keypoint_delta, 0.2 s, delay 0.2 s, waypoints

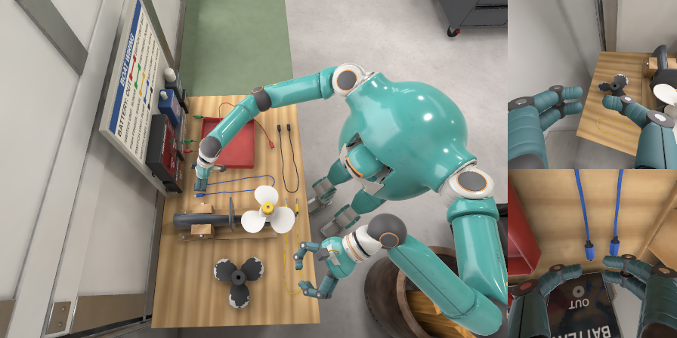R -237 1020 394, -34 92 -17, 11 -14 -98, 26, tips 0 -22 130, 12 21 130, -12 21 130. L 99 707 26, -69 63 -34, -24 25 94, 25, tips 0 22 129, 12 -21 130, -12 -21 130. Base. Camera 1063, -1 92 40, 100 1 0

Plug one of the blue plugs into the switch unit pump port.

R498527500500501504501499495t500500500i500500500m500501501 L500500500500500504502498496t500500500i500500500m500500500 B500500500
